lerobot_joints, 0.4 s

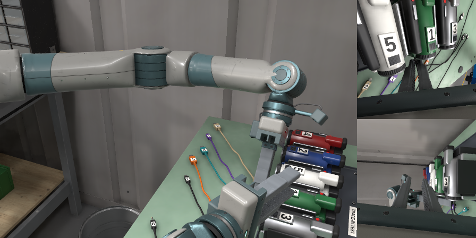R joints 76 8 -73 70 105 -16 61, 795 241 178, 39 92 -8, -10 -4 -99, 28. L joints 85 43 -74 56 116 -91 -167, 734 323 55, -3 -59 -80, -1 -81 59, 8. Torso joints 593. Camera 824 -300 610, -34 79 -51, 92 39 -1
{"right_j1.pos": 76.4, "right_j2.pos": 7.6, "right_j3.pos": -72.6, "right_j4.pos": 69.6, "right_j5.pos": 104.8, "right_j6.pos": -16.2, "right_j7.pos": 61.5, "right_grip.pos": 22, "left_j1.pos": 84.7, "left_j2.pos": 43.1, "left_j3.pos": -74.1, "left_j4.pos": 55.9, "left_j5.pos": 115.7, "left_j6.pos": -91.2, "left_j7.pos": -166.7, "left_grip.pos": 6, "t1.pos": 593.5}

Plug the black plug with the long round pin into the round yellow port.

{"right_j1.pos": 76.2, "right_j2.pos": 7.6, "right_j3.pos": -72.4, "right_j4.pos": 69.5, "right_j5.pos": 105.0, "right_j6.pos": -16.3, "right_j7.pos": 61.1, "right_grip.pos": 22, "left_j1.pos": 85.0, "left_j2.pos": 41.6, "left_j3.pos": -74.1, "left_j4.pos": 52.7, "left_j5.pos": 115.3, "left_j6.pos": -91.7, "left_j7.pos": -168.1, "left_grip.pos": 0, "t1.pos": 593.5}
